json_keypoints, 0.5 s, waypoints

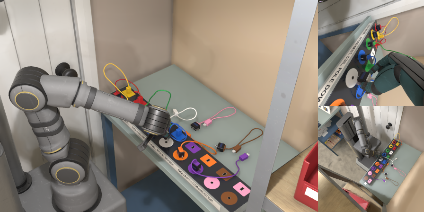R 349 -64 943, 48 -11 -87, 25 97 1, 10, tips 13 24 104, 12 56 105, 6 38 53. Base. Camera -251 -778 1838, 48 59 -65, 78 -62 1
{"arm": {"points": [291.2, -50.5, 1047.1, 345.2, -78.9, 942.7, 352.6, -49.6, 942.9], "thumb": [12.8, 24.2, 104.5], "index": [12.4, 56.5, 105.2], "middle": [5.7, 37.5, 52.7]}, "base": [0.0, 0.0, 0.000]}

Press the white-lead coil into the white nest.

{"arm": {"points": [292.1, -51.3, 1047.1, 347.3, -74.7, 942.7, 352.2, -55.3, 942.8], "thumb": [13.9, 39.4, 99.7], "index": [14.8, 41.5, 100.6], "middle": [5.7, 37.5, 52.6]}, "base": [0.0, -0.2, 0.000]}
